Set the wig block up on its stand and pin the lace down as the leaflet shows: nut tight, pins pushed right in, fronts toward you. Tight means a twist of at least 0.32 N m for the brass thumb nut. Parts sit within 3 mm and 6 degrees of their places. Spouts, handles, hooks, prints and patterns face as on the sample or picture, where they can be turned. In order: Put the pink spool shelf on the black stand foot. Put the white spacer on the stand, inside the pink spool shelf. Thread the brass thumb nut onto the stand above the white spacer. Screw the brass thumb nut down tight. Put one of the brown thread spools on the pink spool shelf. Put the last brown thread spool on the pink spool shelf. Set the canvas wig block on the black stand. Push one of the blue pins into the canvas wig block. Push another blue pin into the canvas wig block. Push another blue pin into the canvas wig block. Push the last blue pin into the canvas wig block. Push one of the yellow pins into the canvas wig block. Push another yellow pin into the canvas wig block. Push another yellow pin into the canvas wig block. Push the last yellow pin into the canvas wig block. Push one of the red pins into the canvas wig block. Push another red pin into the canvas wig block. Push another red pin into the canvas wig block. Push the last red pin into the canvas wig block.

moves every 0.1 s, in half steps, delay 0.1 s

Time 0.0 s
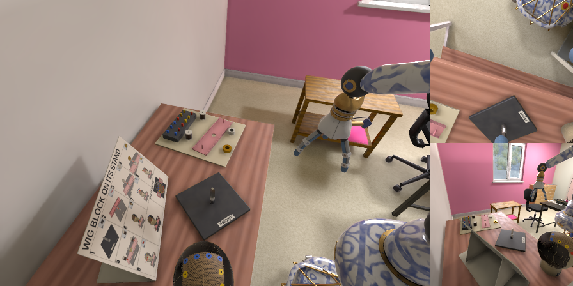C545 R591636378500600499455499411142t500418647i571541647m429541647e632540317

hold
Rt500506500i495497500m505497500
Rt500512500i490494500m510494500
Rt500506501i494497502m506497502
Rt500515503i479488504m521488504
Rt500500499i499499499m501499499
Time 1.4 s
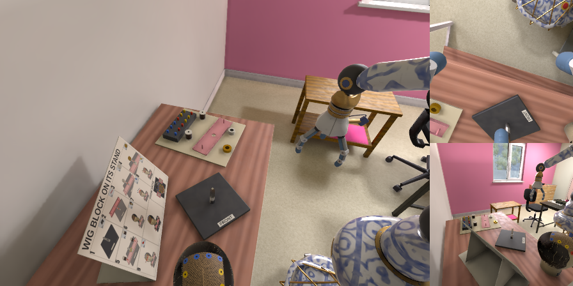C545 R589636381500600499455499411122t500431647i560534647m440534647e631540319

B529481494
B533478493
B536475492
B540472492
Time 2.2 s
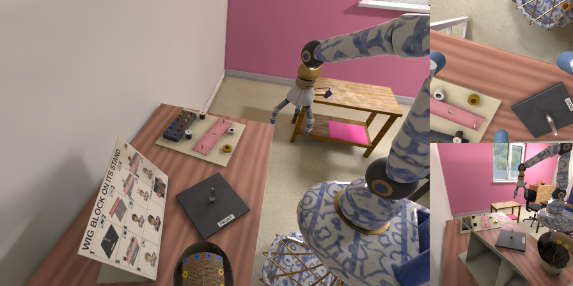C545 R574636422500600499450499413123t500430647i560535647m440535647e612540359

B547468490
B546469490
B544470491
B542471491
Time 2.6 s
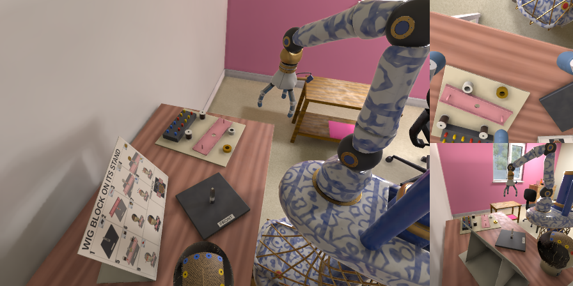C545 R566636443500600499448499415123t500430647i560535647m440535647e604540376

B540473491
B536475492
B532478493
B527482494
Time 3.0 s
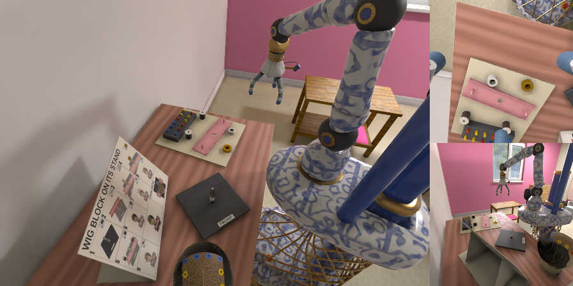C545 R560636465500600499445499416123t500430647i560535647m440535647e594540400

B521486496
B516489497
B511492498
hold
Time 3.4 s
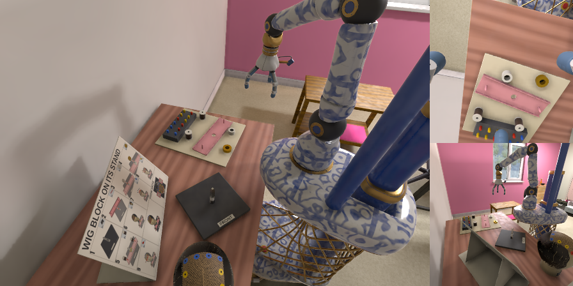C545 R557636474500600499445499417123t500430647i560535647m440535647e591540408

hold
hold
hold
hold
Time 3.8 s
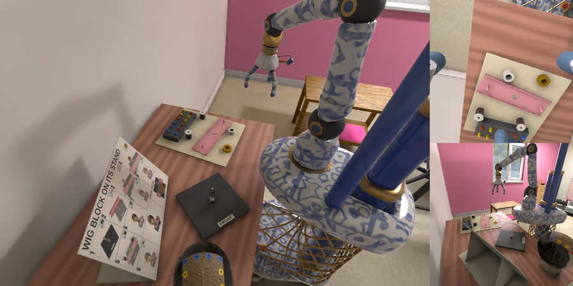C545 R557636474500600499445499417123t500430647i560535647m440535647e591540408

hold
E501500
E514507
E542521
E574536
E596547
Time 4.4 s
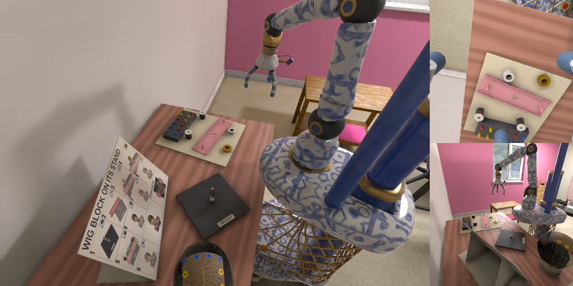C545 R557636474500600499445499417123t500430647i560535647m440535647e591540408

E599548
E581540
E550524
hold
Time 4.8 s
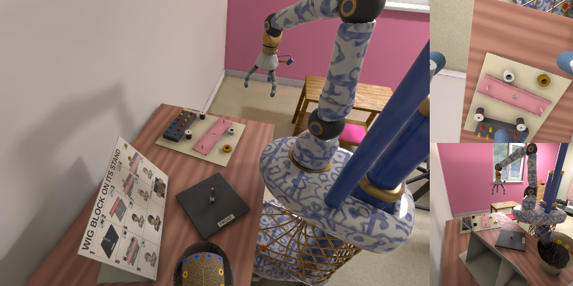C545 R557636474500600499445499417123t500430647i560535647m440535647e591540408

hold
hold
hold
hold
hold
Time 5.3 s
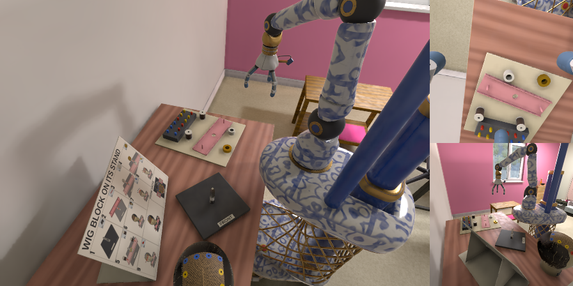C545 R557636474500600499445499417123t500430647i560535647m440535647e591540408

R500502500
R500510500e500510500
R500518500e500518500
R500516500e502520499
hold
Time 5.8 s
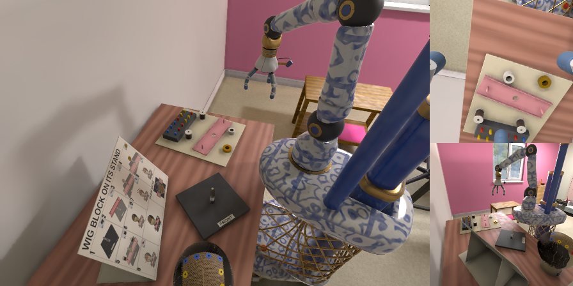C545 R557639474500600499445499417123t500430647i560535647m440535647e591541409

hold
R500500500
hold
hold
R496506499500504500500
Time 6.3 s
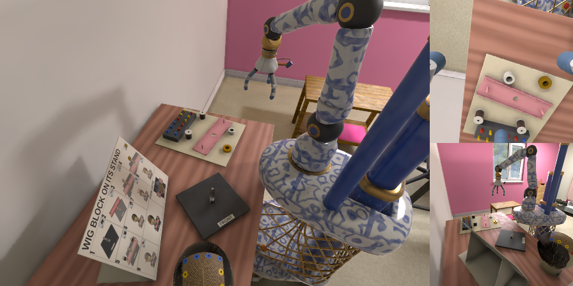C545 R557640474500600499445499417123t500430647i560535647m440535647e591543409

R487512498500510500500
R476520497500518500500
R465530496500526500500
R452544494500536500500
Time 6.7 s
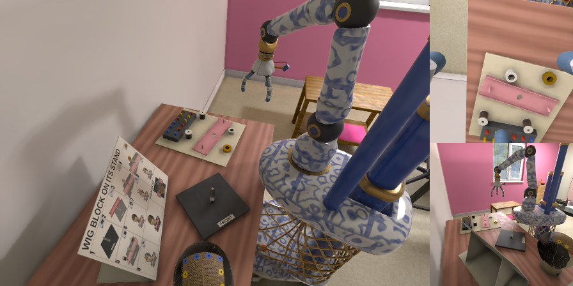C545 R553643474500600499436499423123t500430647i560535647m440535647e590543410

R441554491500544500500
R434560491501552502500
R431564492501556502500e445518534
R428566489501556502500
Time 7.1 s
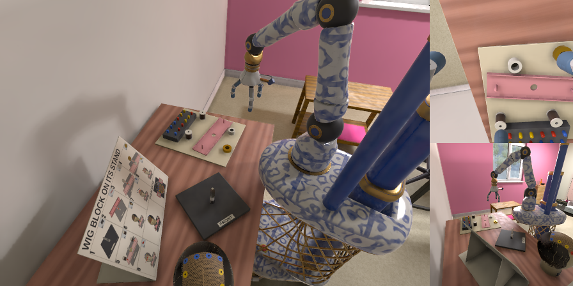C545 R540655472500600499413499450123t500430647i560535647m440535647e582545418

R428566489502556499500
R428566489502558499500
R430566490501556502500
R430566490501556504500
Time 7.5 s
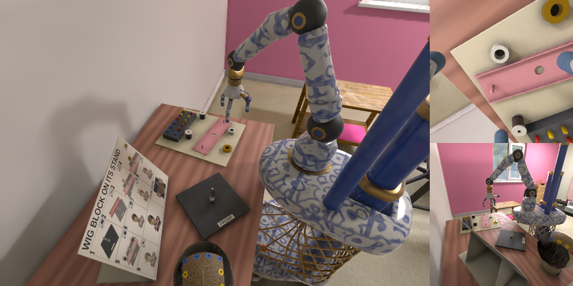C545 R524670469501600499400501491123t500430647i560535647m440535647e567552425

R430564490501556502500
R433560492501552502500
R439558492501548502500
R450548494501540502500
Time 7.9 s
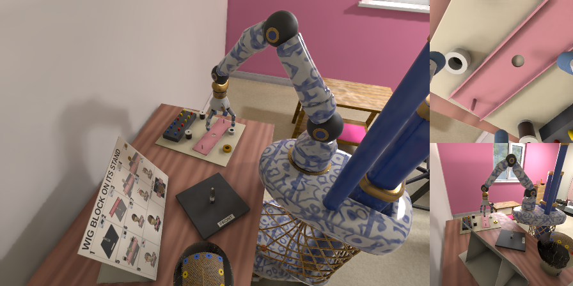C545 R509684467501600499405501531123t500430647i560535647m440535647e551561428

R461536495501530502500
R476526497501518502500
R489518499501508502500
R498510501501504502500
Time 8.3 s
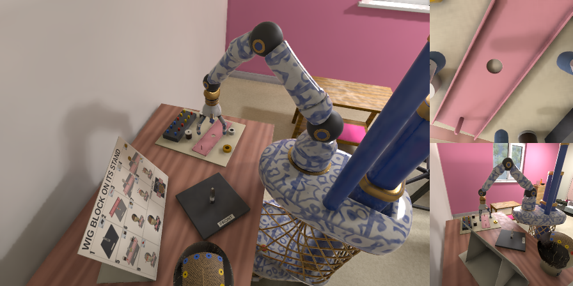C545 R502692466500600499413501550123t500430647i560535647m440535647e542570428

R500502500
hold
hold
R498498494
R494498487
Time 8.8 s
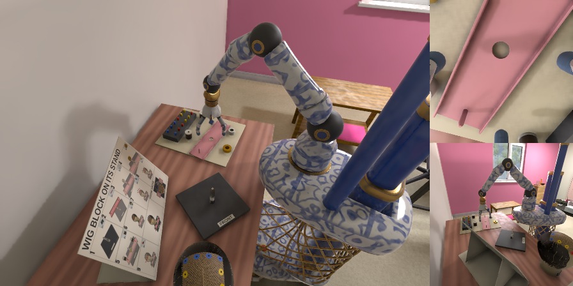C545 R502693466500600499414500550123t500430647i560535647m440535647e542570428

R489502476
R484510469
R487522473
R493530485
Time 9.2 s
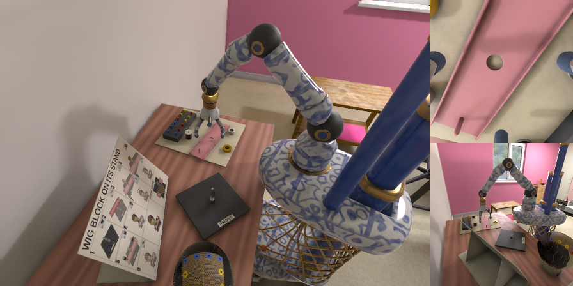C545 R499694461500600500414500550123t500430647i560535647m440535647e539570426

R498528494
R499520498
hold
R500502500
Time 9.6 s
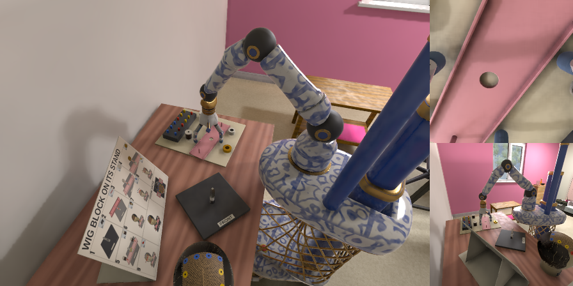C545 R499699459500600500414500550123t500430647i560535647m440535647e538573427

hold
hold
Rt500508500i495497500m505497500
Rt500513500i490494500m510494500
Rt500513500i489494500m511494500
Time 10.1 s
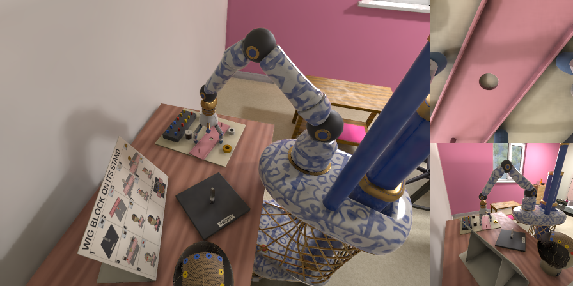C545 R499700459500600499414500550112t500437647i556532647m444532647e537573427

Rt500507500i489494500m511494500
Rt500493500i501500500m511494500
Rt500494500i500499500m505496500
Rt500501500i496496500m501497500
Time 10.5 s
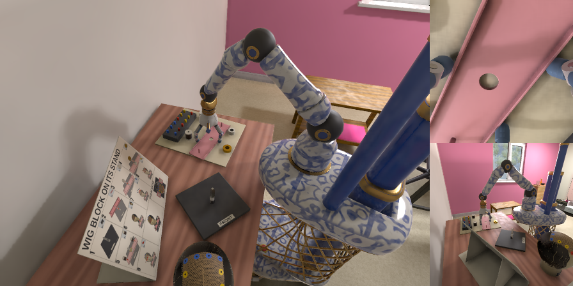C545 R499700459500600499414500550102t500437647i551530647m453528646e537573427

Rt500508501i488493500m506495500
Rt500515500i482490499m513492499
Ri486491499m514492499
R500494500t500516499i488490498m513491498
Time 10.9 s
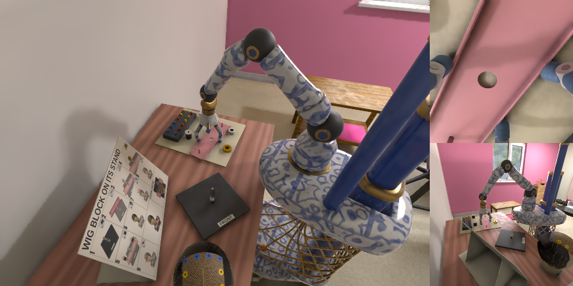C545 R499700459500600499414500550090t500438647i541527647m459526646e537573427

R500484500i492490499m510490499
R498474492m508489499
R494464481500504500500i493489499m507488499
R489452464500508500500
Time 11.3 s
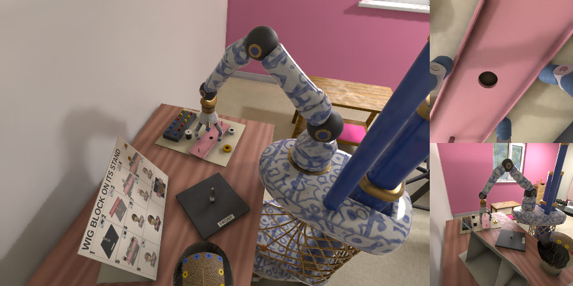C545 R498694457500600500414500551089t500439646i541527646m461526647e539570424

R485442444499510498500
R484438428499512498500i494489499m506488498
R489438418500514500500
R496440411500516500500
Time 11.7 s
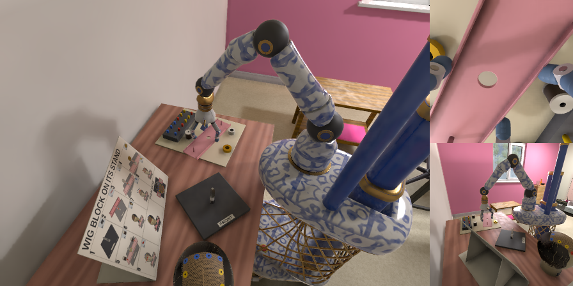C545 R495683445500600500418500558089t500438646i541526646m460526647e543564415

R502446405500516500500
R507458401499514498500i495489499m505488499
R509468399499514498500
R512476396498516501500
